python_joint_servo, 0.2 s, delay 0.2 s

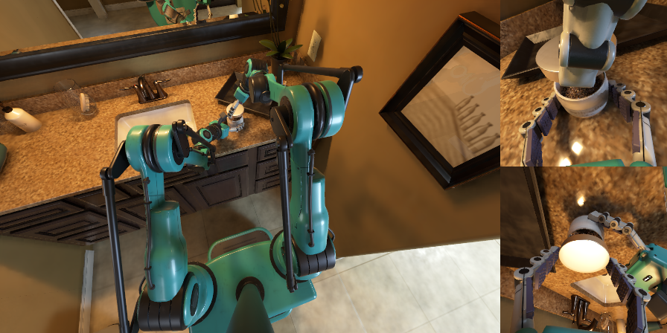R joints 5 36 121 18 74 -51, 694 -160 999, 29 28 -92, -68 73 0, 85. L joints -17 54 153 45 41 127, 694 -147 915, 59 -66 -46, -75 -67 0, 81. Torso joints 173. Camera 38 -21 1662, 45 -15 -88, -31 -95 0
right.servo_j([0.088, 0.630, 2.119, 0.317, 1.296, -0.884])
right.gripper.move(0.085)
left.servo_j([-0.298, 0.945, 2.677, 0.784, 0.707, 2.220])
left.gripper.move(0.081)
torso.move(0.173)

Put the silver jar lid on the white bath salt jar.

right.servo_j([0.081, 0.641, 2.114, 0.316, 1.295, -0.875])
right.gripper.move(0.070)
left.servo_j([-0.298, 0.946, 2.678, 0.782, 0.708, 2.222])
left.gripper.move(0.066)
